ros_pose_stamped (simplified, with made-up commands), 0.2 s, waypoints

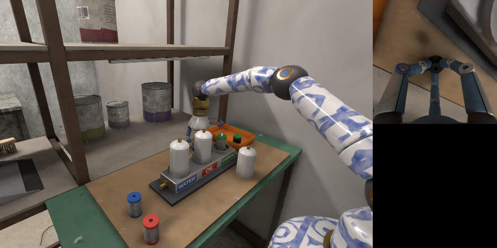R 646 -155 32, 0 0 -100, -11 99 0, 20, tips 0 -16 146, 17 9 146, -16 9 146. Base. Camera 151 445 460, 64 -67 -38, -72 -70 3
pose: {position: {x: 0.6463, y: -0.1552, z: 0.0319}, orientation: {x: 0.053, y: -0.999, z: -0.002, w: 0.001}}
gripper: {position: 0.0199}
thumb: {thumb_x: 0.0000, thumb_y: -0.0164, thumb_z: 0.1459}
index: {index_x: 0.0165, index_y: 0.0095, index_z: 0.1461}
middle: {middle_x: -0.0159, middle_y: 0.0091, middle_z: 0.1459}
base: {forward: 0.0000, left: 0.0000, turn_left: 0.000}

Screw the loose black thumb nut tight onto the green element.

pose: {position: {x: 0.6463, y: -0.1552, z: 0.0320}, orientation: {x: 0.058, y: -0.998, z: -0.006, w: 0.000}}
gripper: {position: 0.0054}
thumb: {thumb_x: 0.0000, thumb_y: -0.0012, thumb_z: 0.1388}
index: {index_x: -0.0029, index_y: -0.0016, index_z: 0.1349}
middle: {middle_x: 0.0033, middle_y: -0.0014, middle_z: 0.1347}
